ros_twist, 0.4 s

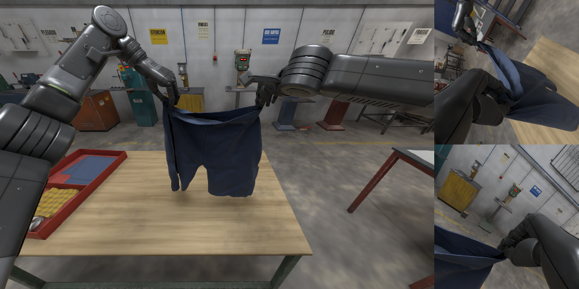R 568 -150 1347, 51 1 -86, 86 1 51, 0, tips 11 50 122, 22 48 125, 2 54 128, -13 47 122, -28 49 109. L 569 161 1347, 28 -1 -96, 15 99 4, 0, tips 12 -50 120, 22 -58 126, 2 -58 126, -12 -49 122, -28 -51 109. Base. Camera 84 -2 1496, 84 -1 -54, -1 -100 0

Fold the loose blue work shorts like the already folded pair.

right_twist: {linear: {x: -0.028, y: 0.020, z: -0.010}, angular: {x: -0.04, y: -0.20, z: 0.03}}
right_gripper: {position: 0.000}
right_thumb: {thumb_x: 0.000, thumb_y: 0.000, thumb_z: 0.000}
right_index: {index_x: 0.000, index_y: 0.000, index_z: 0.000}
right_middle: {middle_x: 0.000, middle_y: 0.000, middle_z: 0.000}
right_ring: {ring_x: 0.000, ring_y: 0.000, ring_z: 0.000}
right_little: {little_x: 0.000, little_y: 0.000, little_z: 0.000}
left_twist: {linear: {x: -0.030, y: 0.022, z: -0.011}, angular: {x: -0.23, y: -0.41, z: 0.32}}
left_gripper: {position: 0.000}
left_thumb: {thumb_x: 0.000, thumb_y: 0.000, thumb_z: 0.000}
left_index: {index_x: 0.000, index_y: 0.000, index_z: 0.000}
left_middle: {middle_x: 0.000, middle_y: 0.000, middle_z: 0.000}
left_ring: {ring_x: 0.000, ring_y: 0.000, ring_z: 0.000}
left_little: {little_x: 0.000, little_y: 0.000, little_z: 0.000}
cmd_vel: {linear: {x: 0.000, y: 0.000}, angular: {z: 0.000}}
